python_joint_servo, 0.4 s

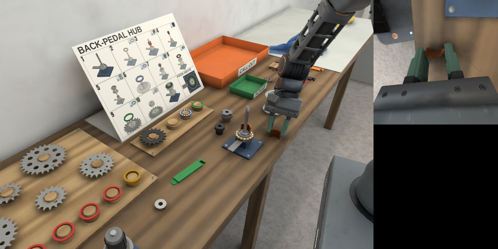R joints 46 34 118 22 48 26, 334 -210 24, 0 41 -91, 100 -1 0, 30. Torso joints 512. Camera 256 519 548, 38 -71 -59, -89 -46 -2
arm.servo_j([0.808, 0.594, 2.053, 0.389, 0.844, 0.460])
arm.gripper.move(0.030)
torso.move(0.512)

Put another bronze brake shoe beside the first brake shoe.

arm.servo_j([0.791, 0.538, 2.038, 0.335, 0.923, 0.448])
arm.gripper.move(0.029)
